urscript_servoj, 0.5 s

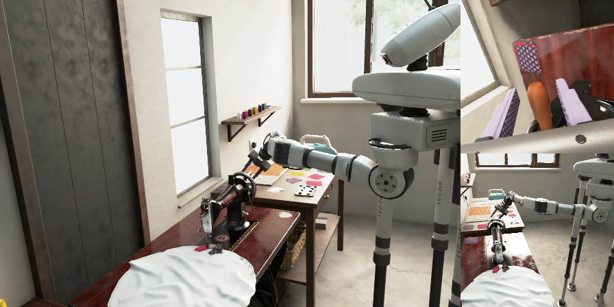R joints 56 96 99 62 120 74 11, 380 -755 941, 46 -45 -76, -54 54 -65, 48. Torso joints 631. Camera 1022 838 1467, -32 -92 -24, -94 34 -5
servoj([0.9839, 1.6673, 1.7329, 1.0739, 2.0998, 1.2981, 0.1869])
rq_move(143)
set_torso([0.631])

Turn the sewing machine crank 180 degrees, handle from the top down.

servoj([0.9621, 1.6731, 1.7361, 1.1506, 2.1078, 1.3204, 0.1394])
rq_move(208)
